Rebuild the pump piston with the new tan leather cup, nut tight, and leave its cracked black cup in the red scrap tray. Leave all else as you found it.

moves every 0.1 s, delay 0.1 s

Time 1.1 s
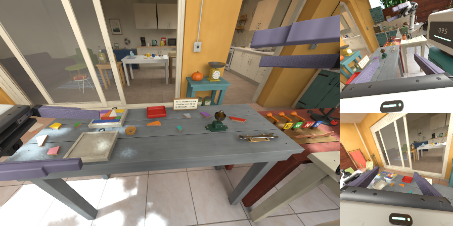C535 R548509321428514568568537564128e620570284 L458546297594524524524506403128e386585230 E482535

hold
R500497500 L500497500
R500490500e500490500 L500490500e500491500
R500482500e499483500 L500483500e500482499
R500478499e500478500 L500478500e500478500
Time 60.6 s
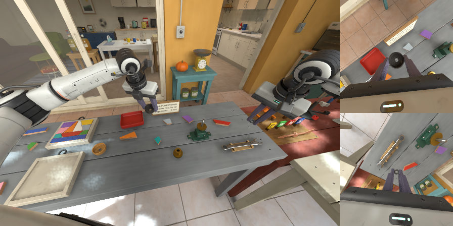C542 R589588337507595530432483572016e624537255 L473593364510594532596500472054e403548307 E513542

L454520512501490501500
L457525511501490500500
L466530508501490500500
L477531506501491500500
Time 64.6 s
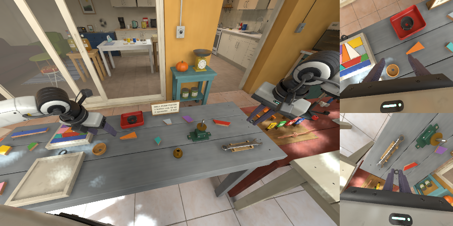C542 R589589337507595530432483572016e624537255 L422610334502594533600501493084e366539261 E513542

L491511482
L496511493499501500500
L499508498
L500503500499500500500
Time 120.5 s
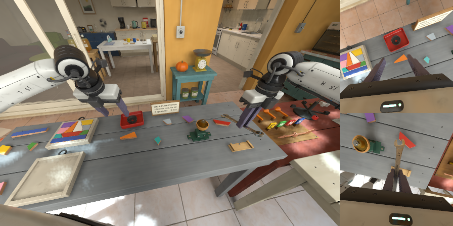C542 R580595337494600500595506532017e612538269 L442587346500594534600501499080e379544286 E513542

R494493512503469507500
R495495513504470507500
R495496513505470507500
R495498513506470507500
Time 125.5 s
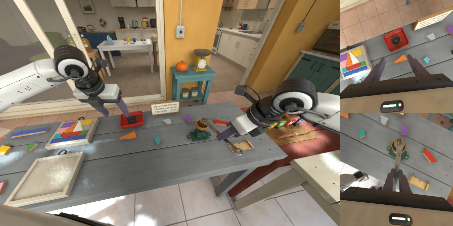C542 R553598323482594529589503545017e623545255 L441587346499594534600501499080e379544286 E513542

R477499492499519502500
R476499494499519502500
R475499495499519502500
R475499497499519502500
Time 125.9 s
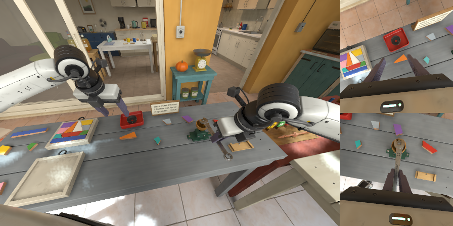C542 R546598320490594533598503520017e618544262 L441587346499594534600501499080e379544286 E513542

R474499499499519502500e477495524
R474499500499519502500e475496524
R474499502499519502500
R473499504500519502500
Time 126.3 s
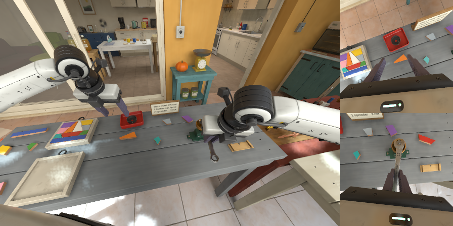C542 R539598319500594535600503493017e609543271 L441587346499594534600501499080e379544286 E513542

R473499506500519503500
R474499507500518503500
R480499506500512503500
hold
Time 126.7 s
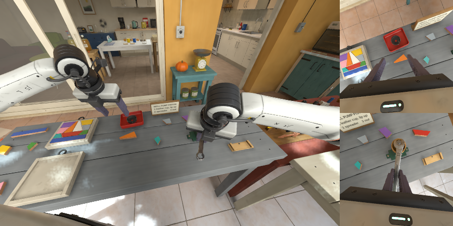C542 R532598321510594533594502467017e597542280 L441587346499594534600501499080e379544287 E513542

hold
R488499504
R486499504501504503500
R485499505501506503500
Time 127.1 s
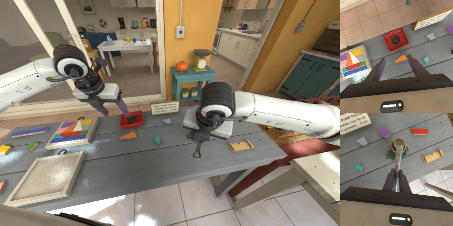C542 R531598321511594533593502464017e596542281 L441587346499594534600501499080e379544287 E513542

R484499506500507504500
R483498507500508504500
R483499507501508503500
R484499507501507503500
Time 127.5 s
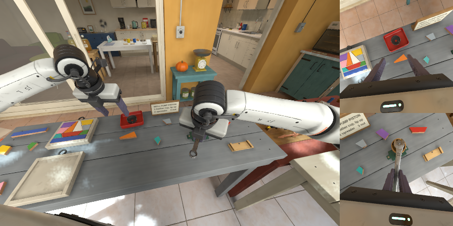C542 R529598322514594532590502457017e593542282 L441587346499594534600501499080e379544287 E513542

R484499507501507504500
R484499508501508503500e487493506
R484499508501508503500e487489506
R484498509501507503500e488493505
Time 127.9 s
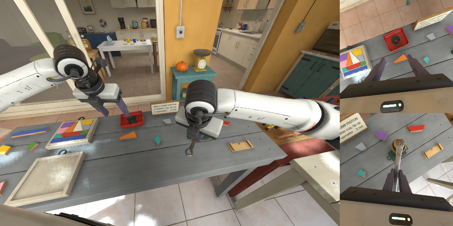C542 R527598323516594531586502449017e589541284 L441587346499594534600501499080e379544287 E513542

R485498509501507503500e488496505
R484499509501507504500
R484499510502508503500
R484499510501508504500
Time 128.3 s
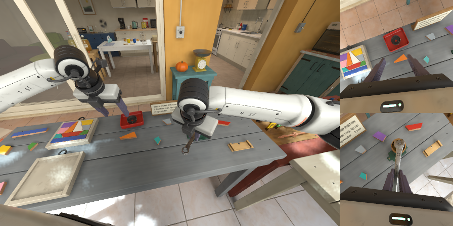C542 R525598324519594529582501443017e585539286 L441587346499594534600501500080e379544287 E513542

R485498510501507504500
R485499511502507503500
R485499511502508503500
R485498512502508504500e488496504
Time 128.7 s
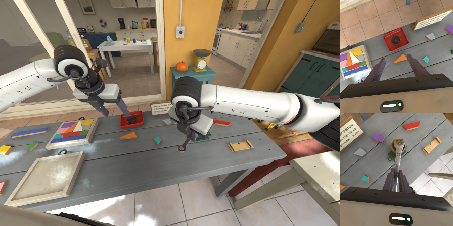C542 R524598325521594528578501437017e582539287 L441587346499594534600501499080e379544287 E513542

R485498512502508504500e488492503
R485499512502508503500e488490503
R486499512502508503500
R486498513502507503500
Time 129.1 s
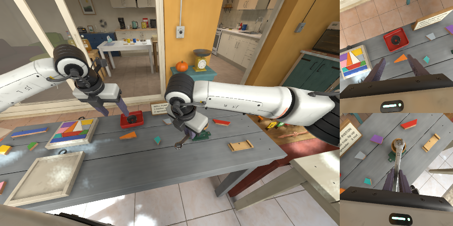C542 R522598327524594525571501430017e578536288 L441586346499594534600501499080e379544287 E513542

R486499513502507503500
R486498514502508503500
R486498514503508503500
R486499514503508504500
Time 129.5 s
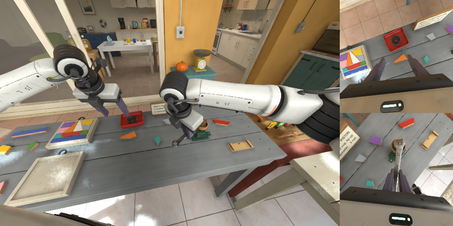C542 R520598328526594523566500425017e574535289 L441586346499594534600501499080e379544287 E513542

R487498515503508504500
R499501500499498500500
R501501499
hold
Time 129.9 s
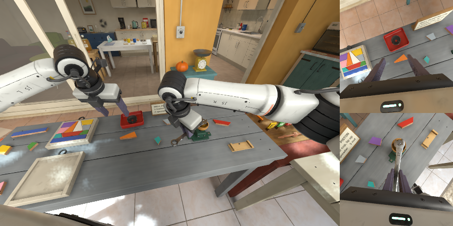C542 R521598328526594522565500424017e574535289 L442587346500594534600501499080e379544286 E513542

hold
R500499501 L501500500
R500499501
R500499500502498500500 L499500500
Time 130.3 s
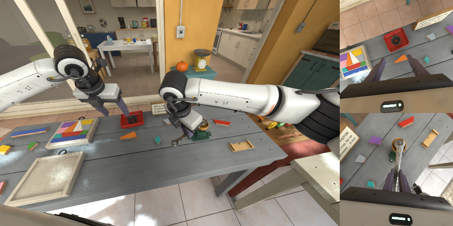C542 R521598328526594522565500424017e574536289 L442587346500594534600501499080e379544287 E513542

R501499499503496502500
R500499496503495502500
R496499492502496501500
R492497488
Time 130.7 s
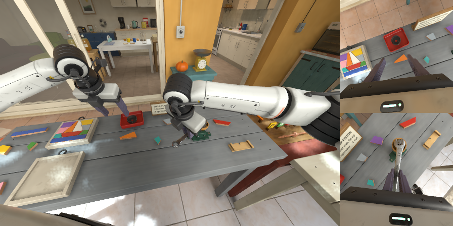C542 R521598327523594526568504427017e577536288 L441587346500594534600501499080e379544286 E513542

R490494481500500500500e496487500
R495492478499502501500e499482499
R509490479497506501500
R526491481496511501500
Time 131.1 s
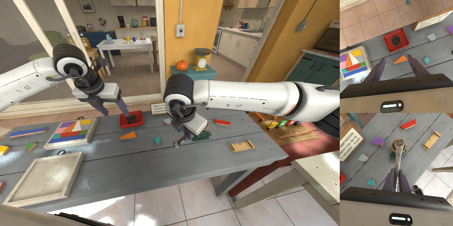C542 R521597325523593529568506427017e578531286 L441587345499594533600501499080e379544285 E513542

R547493483496515499500
R569495486495519495500 L504496496
R585499494496524492500 L507496497
R498500501501499501500 L505498499 B500500500
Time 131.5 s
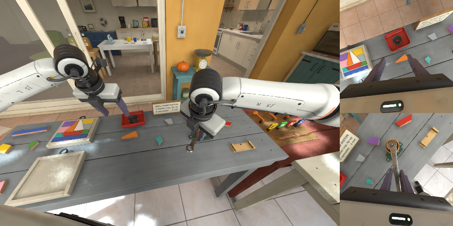C542 R530595323515596525566510425025e593532283 L442587346500594534600500499080e381544286 E513542

hold
hold
L495501500
R496502500 L496500500
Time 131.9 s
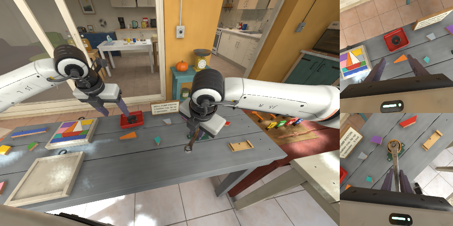C542 R528595323512595528572511431022e592533283 L441587346499594534600501499080e379544287 E513542

R494502501499508500500 L498500500
R492503502499507499500 L499501500
R490504503499506498500
R488506505499504498500
